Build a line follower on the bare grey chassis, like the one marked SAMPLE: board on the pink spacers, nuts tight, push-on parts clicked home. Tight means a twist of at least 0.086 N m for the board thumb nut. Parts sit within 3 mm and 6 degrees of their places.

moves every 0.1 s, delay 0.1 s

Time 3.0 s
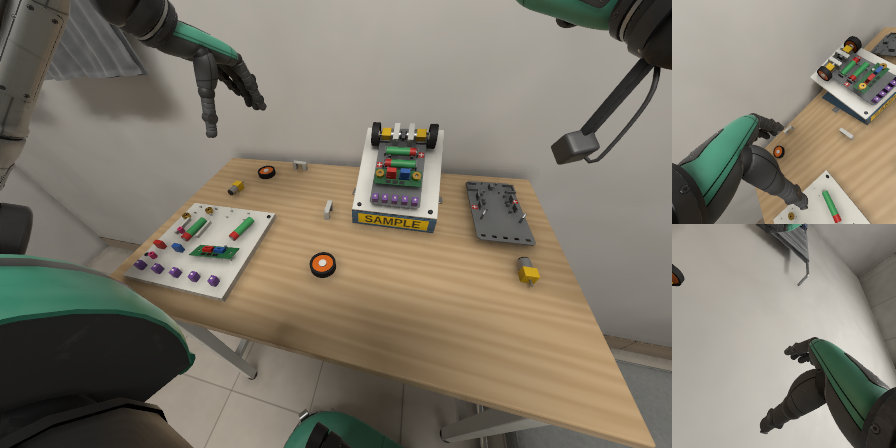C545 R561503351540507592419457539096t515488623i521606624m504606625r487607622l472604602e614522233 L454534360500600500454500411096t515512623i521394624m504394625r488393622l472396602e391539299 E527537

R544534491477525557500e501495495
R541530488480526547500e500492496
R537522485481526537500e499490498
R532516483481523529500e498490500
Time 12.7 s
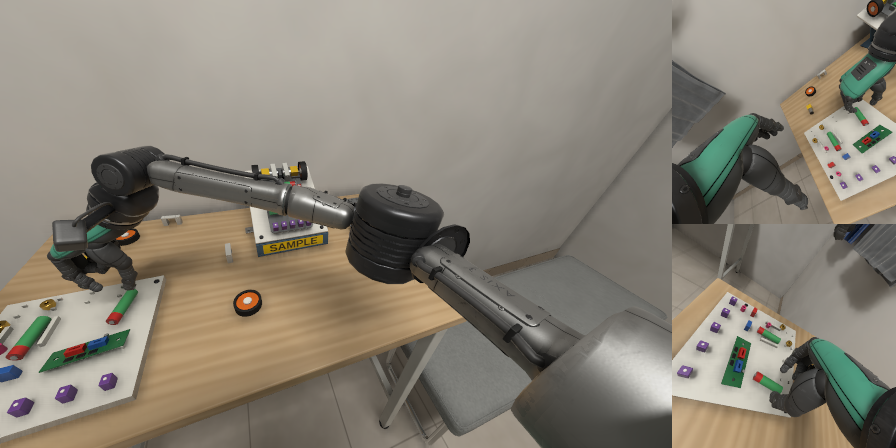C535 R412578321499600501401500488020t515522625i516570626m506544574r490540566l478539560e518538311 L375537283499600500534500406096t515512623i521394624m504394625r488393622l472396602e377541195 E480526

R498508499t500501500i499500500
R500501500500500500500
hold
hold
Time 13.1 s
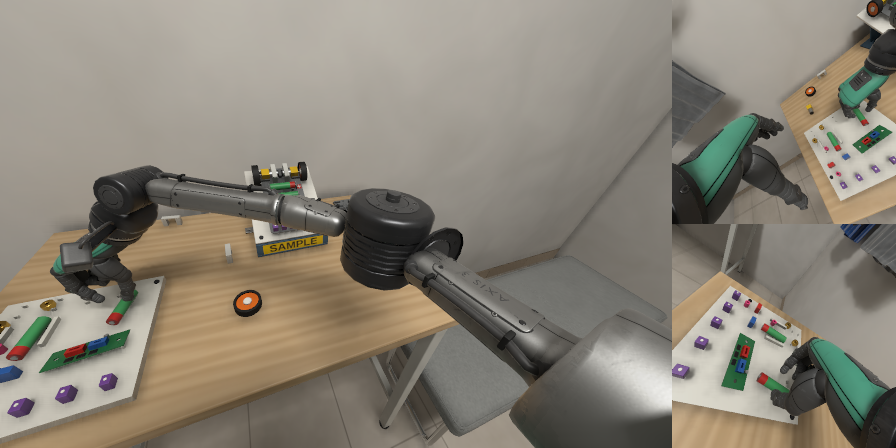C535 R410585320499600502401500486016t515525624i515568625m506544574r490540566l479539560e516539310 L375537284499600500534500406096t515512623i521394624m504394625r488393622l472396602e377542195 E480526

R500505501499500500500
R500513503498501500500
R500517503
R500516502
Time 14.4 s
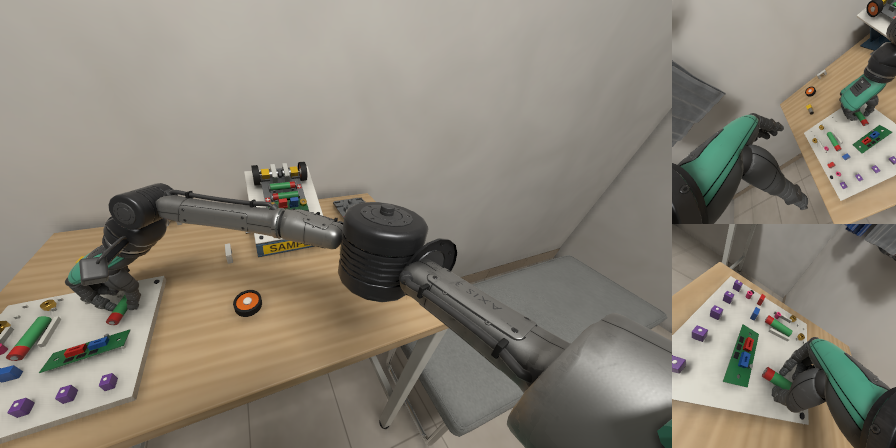C535 R410592321499600500401499487009t515530624i515564626m506544574r490540566l479539560e516543309 L375537284499600500534500406096t515512623i521394624m504394625r488393622l472396602e377542195 E480526

Rt500504500i500498500
Rt500505498i500494498m500500499r500500499l500500499
Rt501511496i502488496m500500497r500500497l500500498
Rt501517494i503482493l500500497
Rm500500497r500500497
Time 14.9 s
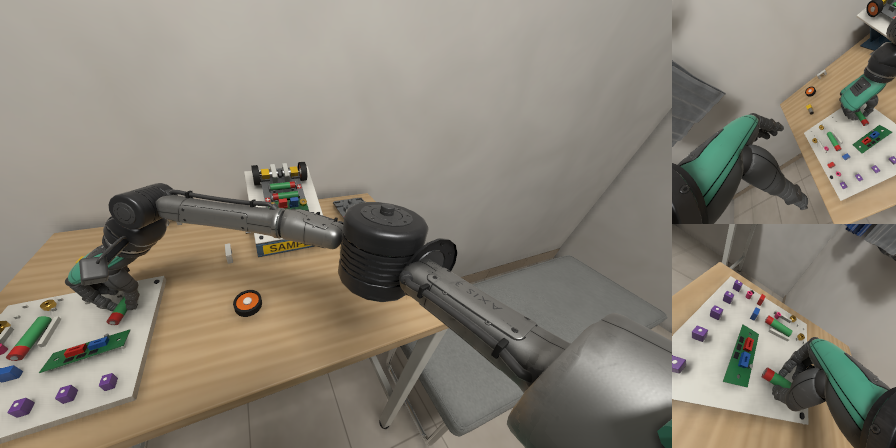C535 R410592321499600500401499487005t515532624i515560626m506544573r490540565l479539559e516543309 L375537284499600500534500406096t515512623i521394624m504394625r488393622l472396602e377542195 E480526

Rm500500497r500500497l501500497
Rt502517494i503484494m500500497
Rm500500497r500500497l500501498
Rm500500497r500500497l500500498
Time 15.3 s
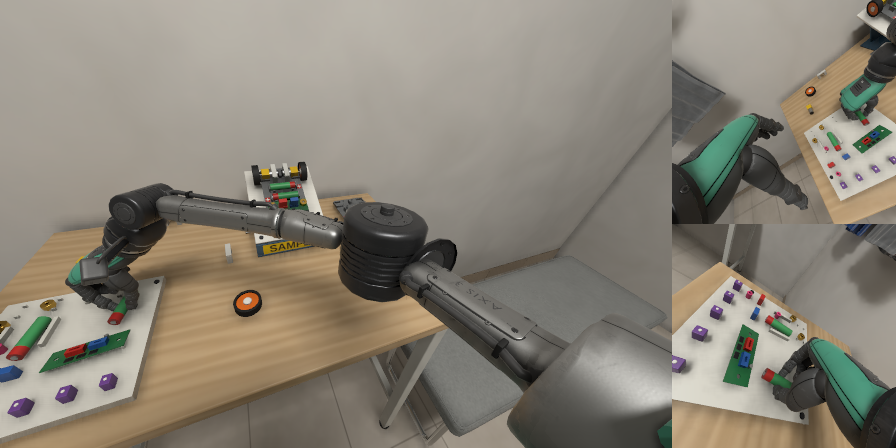C535 R410592321499600500401499487005t515532624i516559625m506544569r491540561l479539555e516543309 L375537284499600500534500406096t515512623i521394624m504394625r488393622l472396602e377542195 E480526

hold
Rm500500497r499501497l500501498
hold
R500499499m500500497l500501498
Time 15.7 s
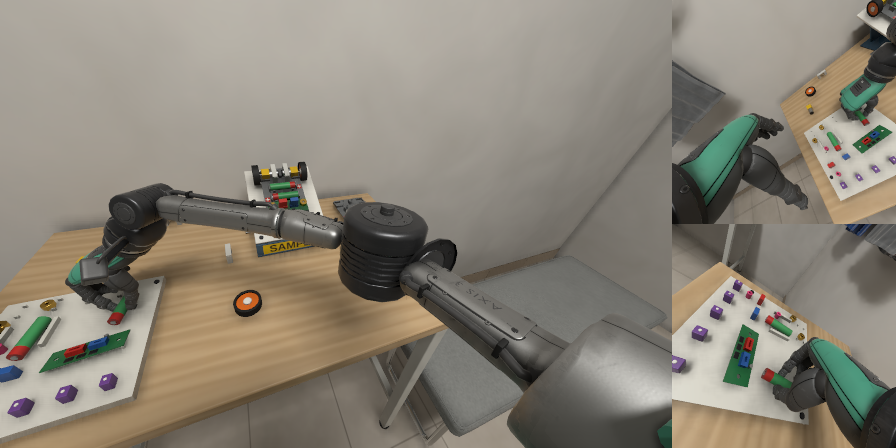C535 R410592321499600500401499487004t515533624i516560625m506544566r490541558l479540553e516543309 L375537284499600500534500406096t515512623i521394624m504394625r488393622l472396602e377542195 E480526

hold
Rm500501498r500501499l500501499
hold
hold
R501484500t503517495r500502499
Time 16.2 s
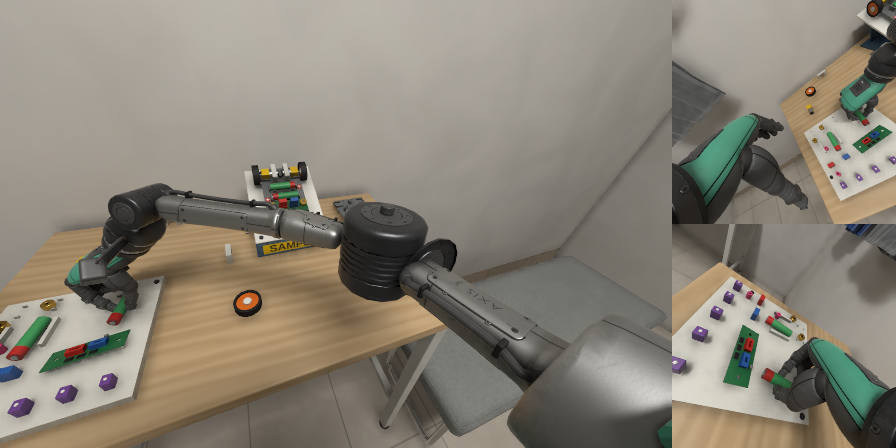C535 R410592321499600500401499487005t515533624i516560625m506545563r490542556l478542551e516543309 L375537284499600500534500406096t515512623i521394624m504394625r488393622l472396602e377542195 E480526

R504469502
R515461507500504500500e517479511
R528463512500508500500e531478517
R541474518500511500500e544484519
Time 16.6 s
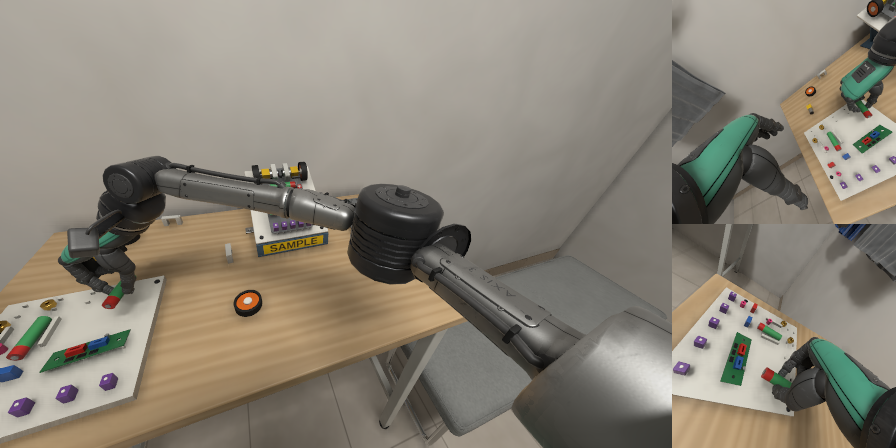C535 R414580323499600501400499491005t516533624i516560625m506545563r490543556l478542551e519538311 L375537284500600500534500406096t515512623i521394624m504394625r488393622l472396602e377542195 E480526

R549486522499513500500e551491518
R552493523499514500500
R553495523500515499500
R552494523500515499500
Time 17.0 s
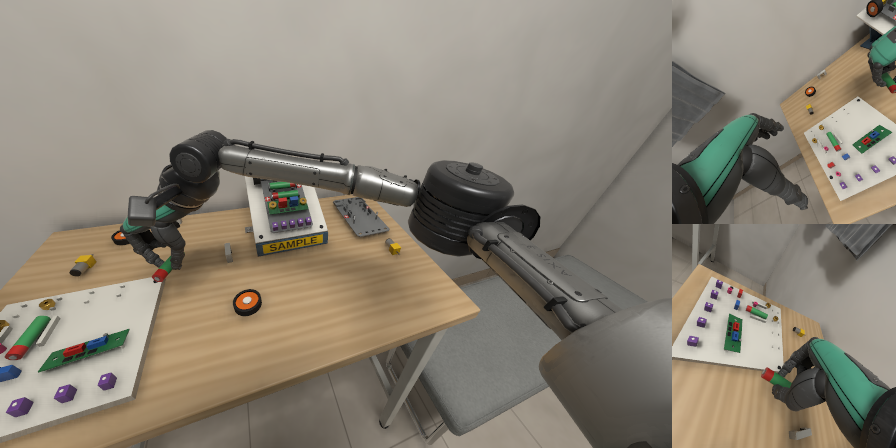C535 R434574331498600501400498509005t516533624i516560625m506545563r490543556l478542551e539533318 L375536283500600500534500406096t515512623i521394624m504394625r488393622l472396602e377541195 E480526

R552494523499514499500e549494501
R553495523499514500500e547494498
R553495523500514500500e545495495
R552495523500514499500e544497492
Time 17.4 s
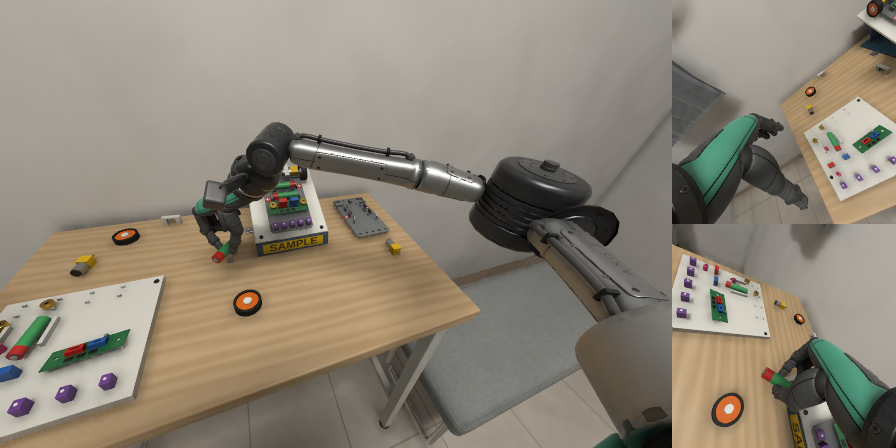C535 R456572341498600501405498530005t516533624i516560625m506545563r490543556l478542551e560531319 L375537283500600500534500406096t515512623i521394624m504394625r488393622l472396602e377541195 E480526

R552494523500514499500e541498490
R552495524499513499500e539499488
R551495525499513500500e537500486
R549496527500513500500e531498486
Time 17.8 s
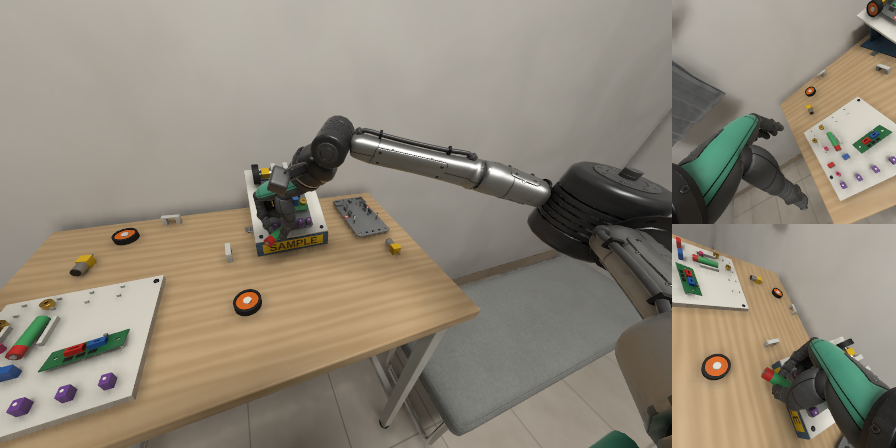C535 R475570349499600501411498546005t516533624i516560625m506545563r490543556l478542551e578530315 L375536283500600500534500406096t515512623i521394624m504394625r488393622l472396602e377541195 E480526

R548497530500514499500
R546499533500514499500
R544500535500515500500
R541502539500516500500
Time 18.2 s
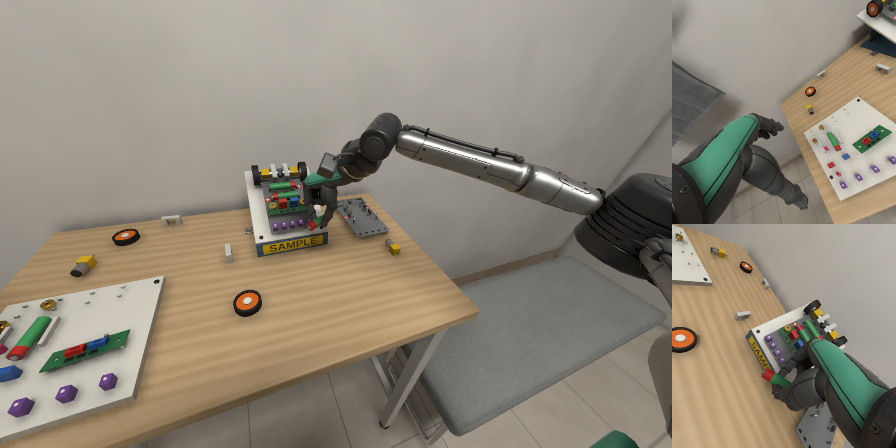C535 R498569364499600501424498565005t516533624i516560625m506545563r490543556l478542551e590531309 L375537284500600500534500406096t515512623i521394624m504394625r488393622l472396602e377542195 E480526

R537504542500516500500
R532507545500517499500
R527509548501517499500e491499506
R523510550501516500500e485499509
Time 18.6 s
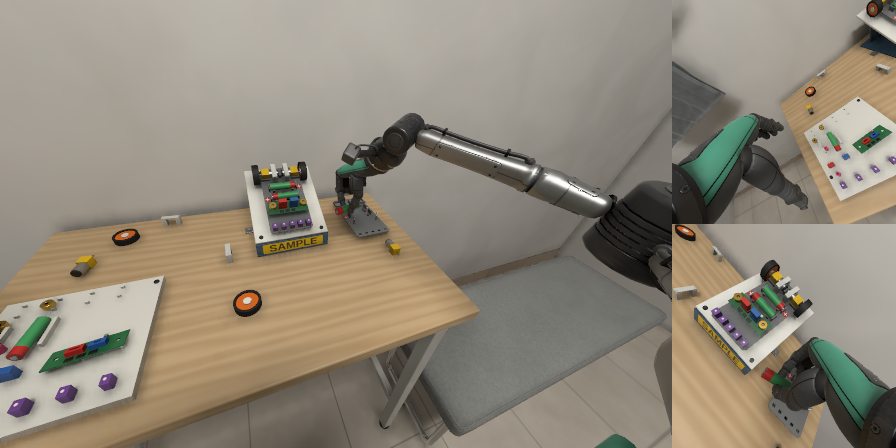C535 R513571382499600501442499582005t516533624i516560625m506545563r490543556l478542551e593532308 L375537284499600500534500406096t515512623i521394624m504394625r488393622l472396602e377542195 E480526

R521511551501515500500e481501510
R520517548501514500500
R518524543501513499500
R511529530501509500500
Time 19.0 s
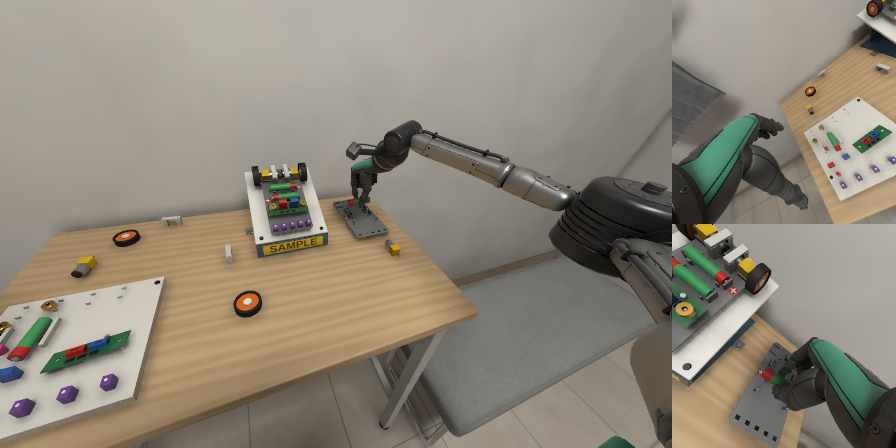C535 R522578403499600501461499592005t516533624i516560625m506545563r490543556l478542551e585533312 L375537284499600500534500406096t515512623i521394624m504394625r488393622l472396602e377542195 E480526

R504530515
R501520505
R500507501
hold
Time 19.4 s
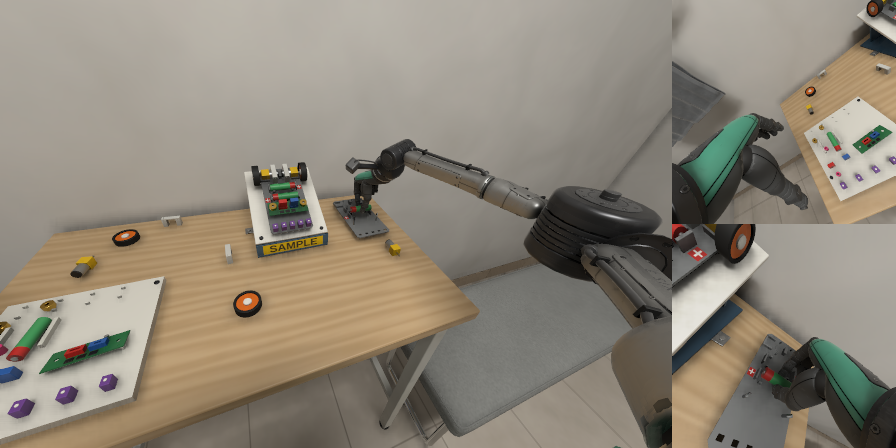C535 R524587409499600501466498594005t516533624i516560625m506545563r490543556l478542551e580537314 L375537284499600500534500406096t515512623i521394624m504394625r488393622l472396602e377542195 E480526

hold
hold
hold
R500500500501499498500
R500501501501498497500
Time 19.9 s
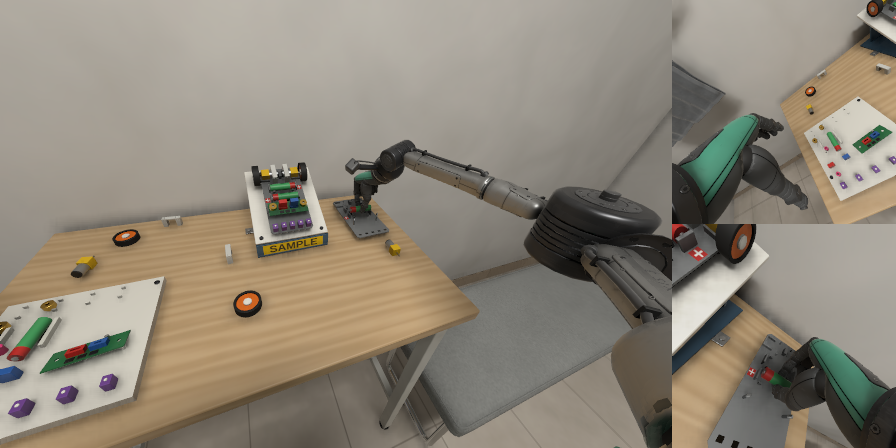C535 R524588409499600502466498594005t516533624i516560625m506545563r490543556l478542551e580537314 L375537284499600500534500406096t515512623i521394624m504394625r488393622l472396602e377542195 E480526

R499503501
R499506500
R500507500
R500507499
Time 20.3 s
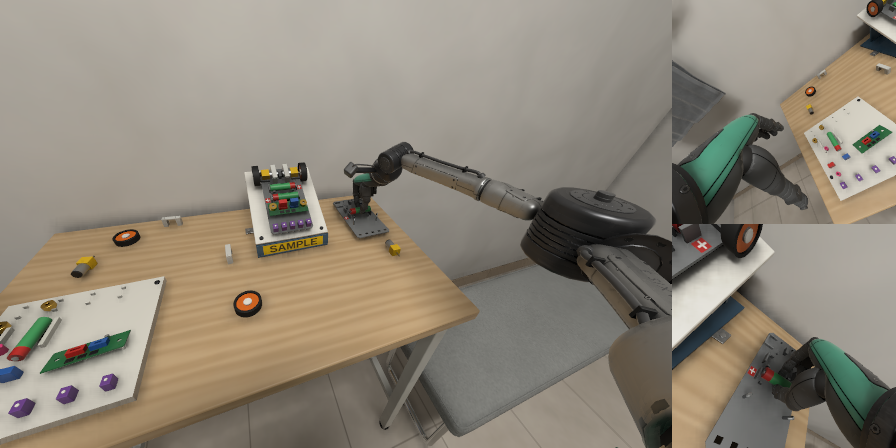C535 R524589409501600503464498593005t516533624i516560625m506545563r490543556l478542551e579538315 L375537284499600500534500406096t515512623i521394624m504394625r488393622l472396602e377542195 E480526

R500507499
R500506499
R500503500
R500501500
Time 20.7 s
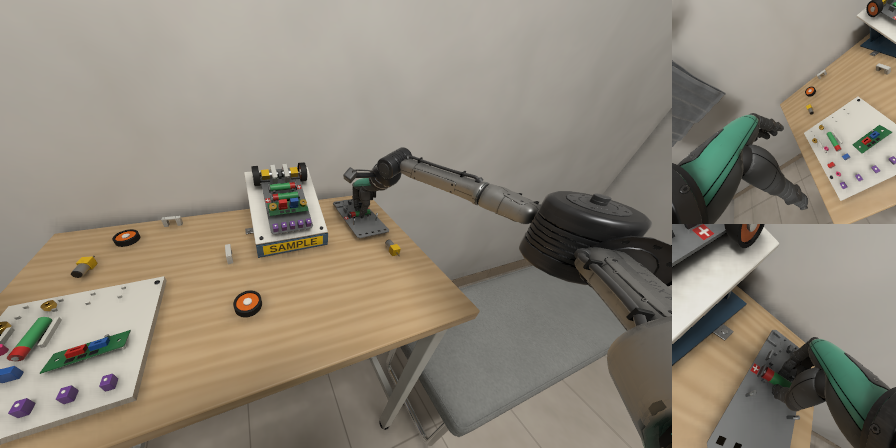C535 R524592409501600503464498593005t516533624i516560625m506545563r490543556l478542551e579539315 L375537284499600500534500406096t515512623i521394624m504394625r488393622l472396602e377542195 E480526

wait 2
Rt501509498i501492498
Rt501500500i500499500
R500501500t500499500i500501500
Rt500498500i500501500
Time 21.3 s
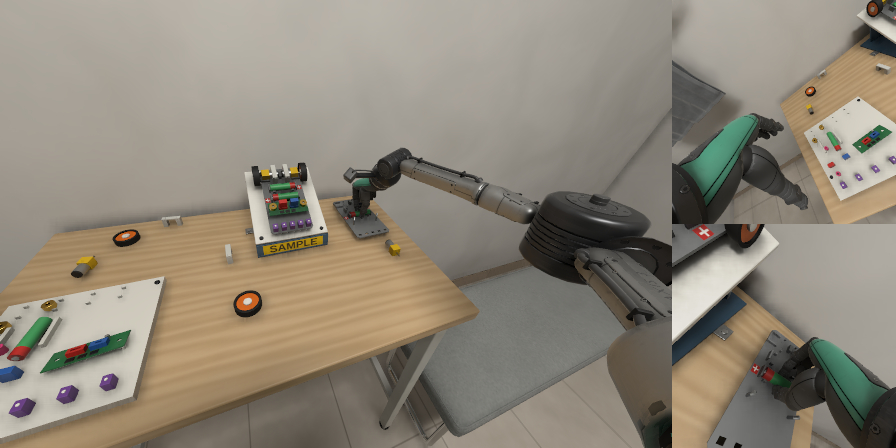C535 R524592409501600503464498593007t516532625i516561626m506545563r490543556l478542551e579539315 L375537284499600500534500406096t515512623i521394624m504394625r488393622l472396602e377542196 E480526

Rt500498500i500502500
Rt500498500i500502500
Rt500496500i500504500
Rt500496500i500503500
Rt500496500
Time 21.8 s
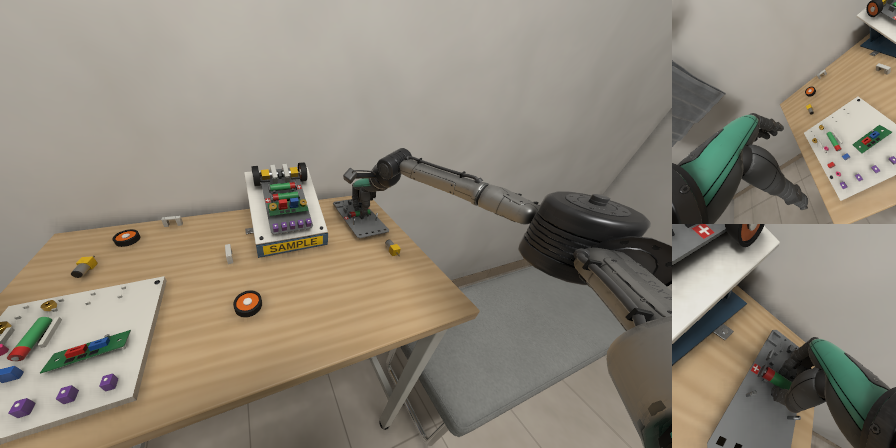C535 R524592409501600503464498593010t516529624i516564626m506545563r490543556l478542551e579539315 L375537284499600500534500406096t515512623i521394624m504394625r488393622l472396602e377542195 E480526

hold
hold
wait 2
Li499500500m500507500r500502500
Li497500500m500533494r500520501l501508504
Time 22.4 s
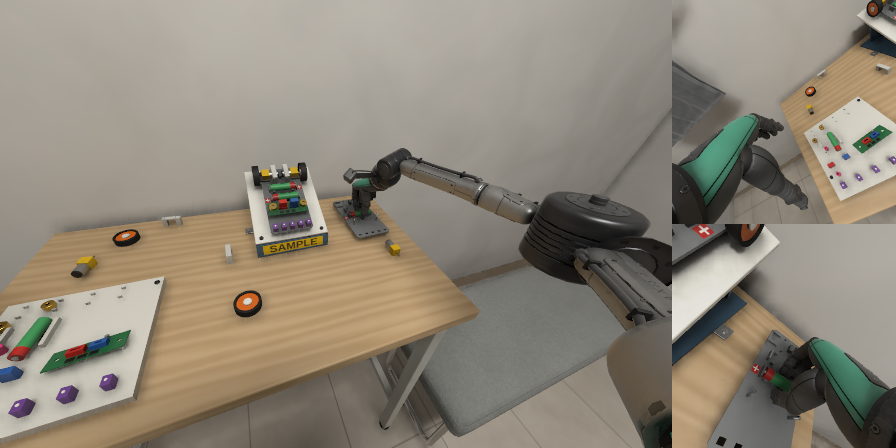C535 R524593409501600503464498593015t516526624i516566626m506545563r490543556l478542551e579539315 L375537284499600500534500406096t515512623i521394624m504394625r488393622l472396602e377542195 E480526

Li495500500m501555473r501552487l503537506
Rt501500500 Li495500500m502551457r502562457l507561486
Lm502528461r502542447l506554457
Lr502514461l504526453
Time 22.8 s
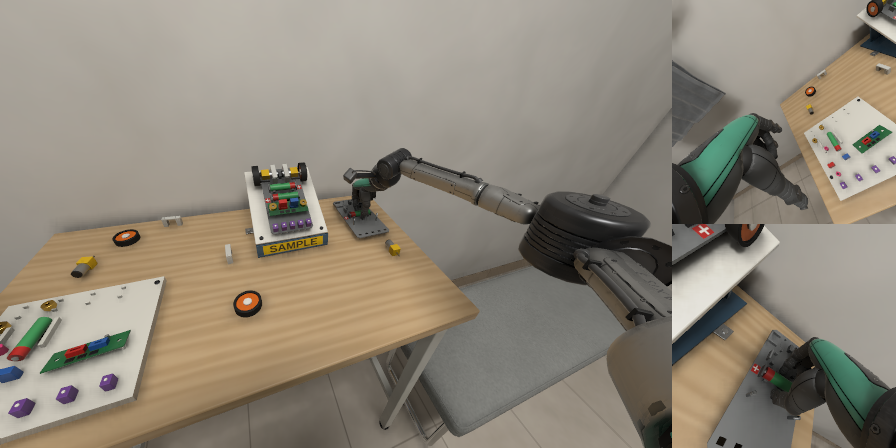C535 R524593409501600503464498593015t516526624i516566626m506545563r490543556l478542551e579539315 L375537284499600500534500406073t515512623i516395624m505453591r489455594l476448600e377542195 E480526

Rt500501500 Lm501503492r501501487l500503472
Lm500501494r500500498l500499491
Lr500500497
Lm500499497
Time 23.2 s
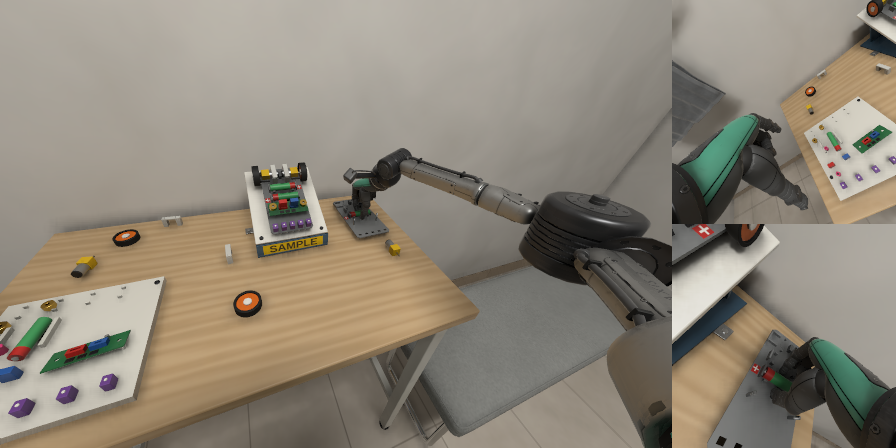C535 R524593409501600503464498593014t516527624i516566626m506545563r490543556l478542551e579539315 L375537284499600500534500406072t515512623i515395624m506457576r490460569l479461561e377542195 E480526

Ll500500499
R500498500 L500501500500501500500t500498501i500502501
R500490500 L502506503500506500500
R500479500t499500500m500499503r500498502l500499502 L504512506500511500500t500498501i500504502
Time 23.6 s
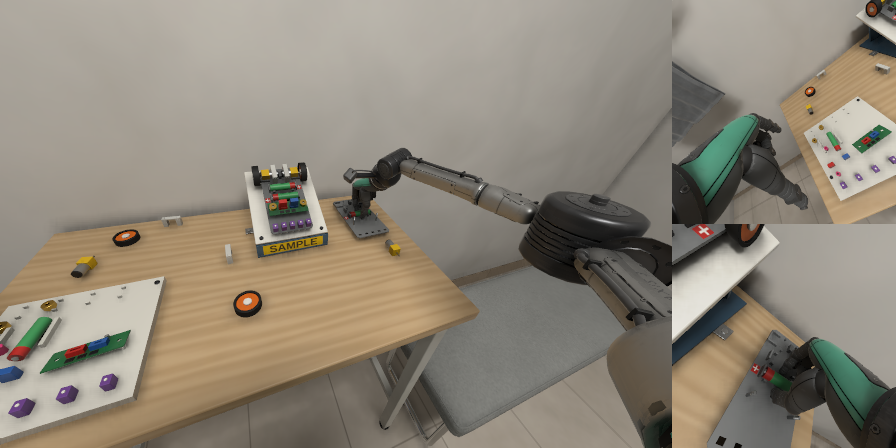C535 R524592409501600503464498593014t516527624i516566626m506545563r490543556l478542551e579539315 L375537284499600500533500406072t515512623i515395624m506456574r490460566l479461560e377542196 E480526

R500470500i499500500m500499506r500499504l501498503e502487500 L504515508500514500500t500495501
R500468500r500498507l501498506e501486500 L504516508500515500500t500482504i500516504m500500498r500500497l500500498
R500476500l500499503e500490500 L505516508500515500500t500496500i500503500m499500500r500500499l501500500
R500486500m500498504r500500504 L505515507500515500500t500492502i500510502m500500499r500500499l500500499
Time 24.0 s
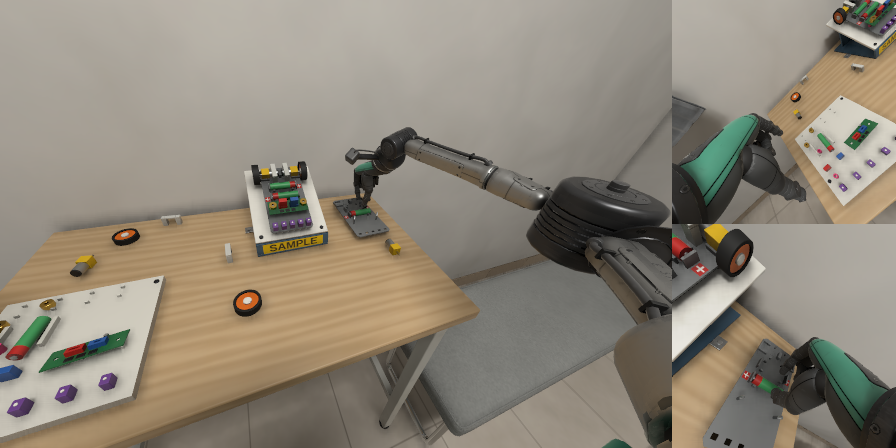C535 R524580409501600503464498593013t516527624i515566626m506544568r490541561l479540556e580534315 L377543287499600500513500401055t515501626i515405627m506456573r490460565l479461559e378547198 E480526

Rm500499504r500500502l500500502 L505516508500515500500t500507498i500493498m500500501r500500501l500500501
Rm500499504r500500502 L504515508500515500500t500501499i500494498r500500501
R500500500 L504515507500515500500t500502498
Rm500501502r500500502l500500502 L504514507501514500500t500499499i500498498
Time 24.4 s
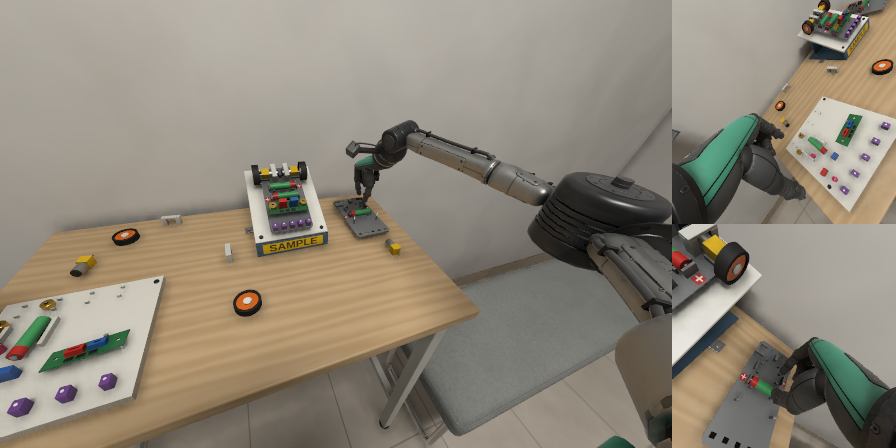C535 R524578409501600503464498593012t516527624i515566626m507542572r490541564l478540558e579533315 L379550290499600500490499400056t515502625i515407627m506456574r490460566l478461559e378551200 E480526

Rr500499501 L504514507501514500500t500497499i500503498
Rr500499501 L504513506500515500500t500495500
Rl501500501 L504512506500515500500t500494500i500501499
L504512506500514500500t500494500i500504500
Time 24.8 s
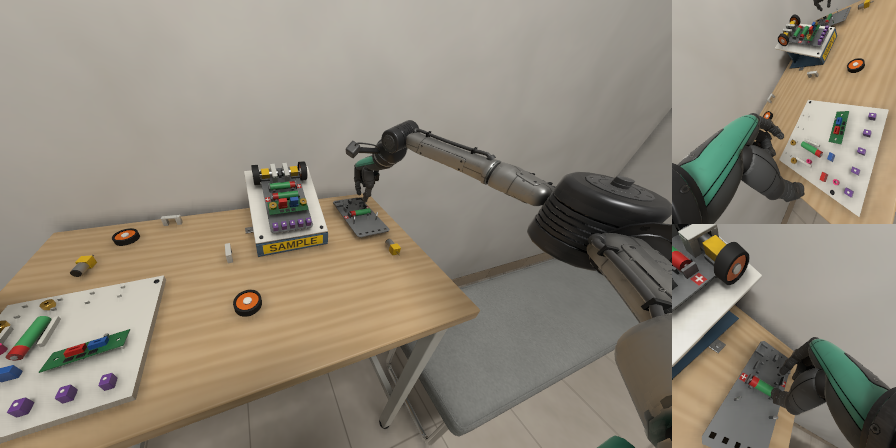C535 R524578409501600503464498593013t516527624i515566626m507543574r490540566l478540559e579533315 L380555293499600500472500404051t515499624i515410625m506456574r490460566l478461559e379555202 E480526

L504512506500514500500t500494500i500506500
L504512506500515500500t500495500
L503511506500515500500t500495500i500505500
L503511505500515500500t500489500i500510500m500500499r500500499l500500499
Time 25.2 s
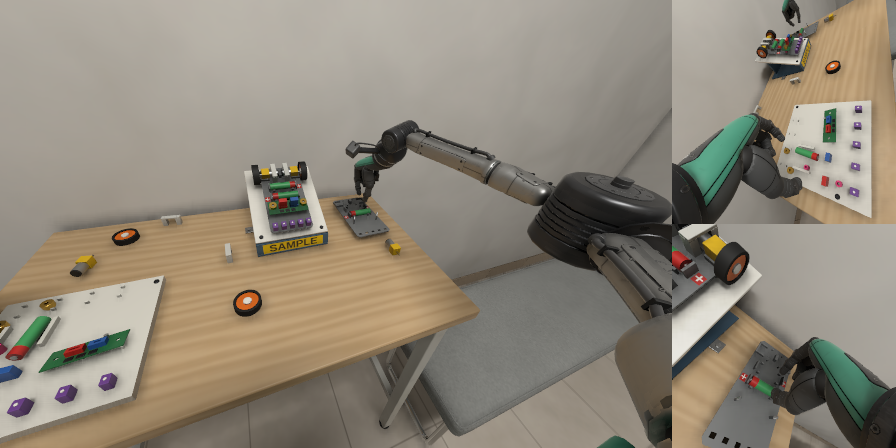C535 R524578409501600503464498593013t516527624i515566626m507543574r490540566l479539560e579533315 L382560295499600500452500412042t515492624i515415625m506456574r490460566l478461559e379557207 E480526

L503511505500514500500t501476497i502524497m500500497r500500497l501500498
L503510505500514500500t500498500i500503500m500500501r500500501l501500500
L503510505500515500500t500499500i500502500m500500501r500500501l500500501
L503510505500515500500t499505501i498494501m500500502
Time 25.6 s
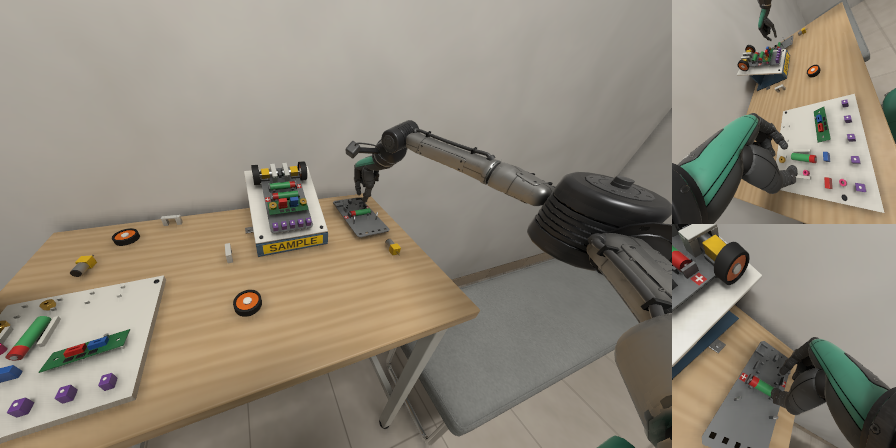C535 R524578409501600503464498593013t516527624i515566626m507543574r490540566l479539560e579533315 L383566298499600500432500426021t516478624i516429625m506456573r490460565l479461558e380559212 E480526

L504511505500514500500
L504512506500514500500t500499500i500502500
L504514507500515501500t500496500i500504500
L504516507500515501500t501485497i502514497m500500498r500499498l501500498
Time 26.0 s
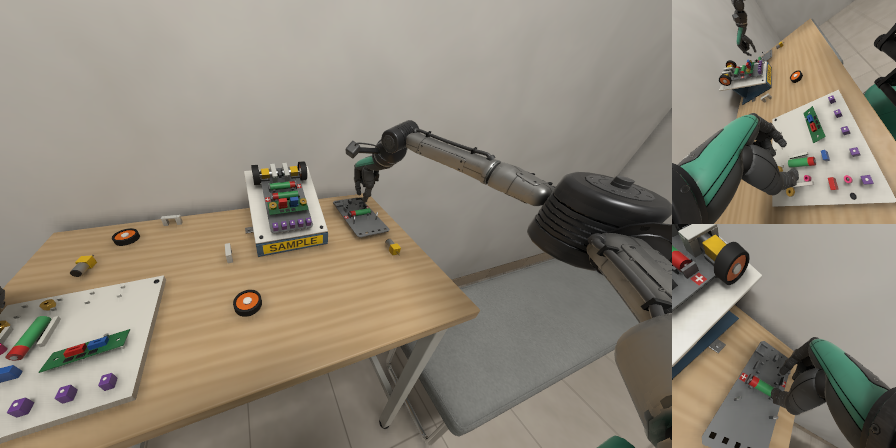C535 R524578409501600503464498593013t516527624i515566626m507543574r490540566l479539560e579533315 L385571300499600500418500443024t515480624i515427625m506456574r490460566l478461559e382561218 E480526

L504516506500515500500t500496500i500503500m500500501r500500501l501500500e502499510
L504515506501514500500t500494499i500506499m500500499r500500499e500495508
L503514505501514500500t501484496i502516496m500500498r500500498l500499499e500496509
L503514504500514500500t499500501i499501501m500500501r500500501l500500501e501498510
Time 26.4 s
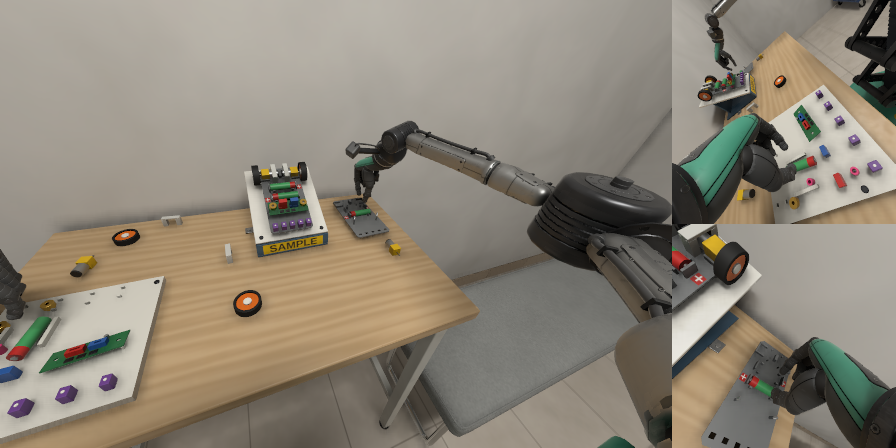C535 R524578409501600503464498593013t516527624i515566626m507543574r490540566l479539560e579533315 L386578303499600501408499462011t515472623i516435624m506456573r490460565l479461559e382561223 E480526

L502515503500510500500t500496500i500503500m500500501r499500500l500500499e501500507
L501515503500505500500t499509503i498490503m500500502r500500502l500500501
L501511501500502500500i499495501l500500501
Lr500500501
